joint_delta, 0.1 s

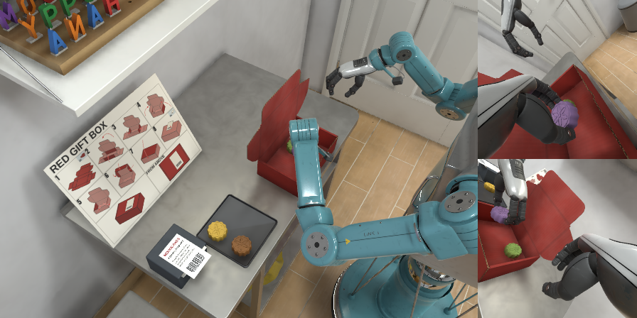R joints 23 24 -8 126 38 -86 0, 482 -190 173, 18 10 -98, 85 48 21, 36, tips 15 21 124, 21 72 125, 4 72 126. L joints 51 21 -48 98 58 -74 -29, 489 28 115, 16 1 -99, -18 98 -2, 48, tips 15 -13 125, 21 -75 125, 4 -75 125. Torso joints 319. Base. Camera 204 801 1116, 33 -50 -80, -83 -55 0

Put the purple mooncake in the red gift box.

R500500500500500500500499t500500500i500499500 L505433461460474518493485t501488499i500508499m500504499 B500500500
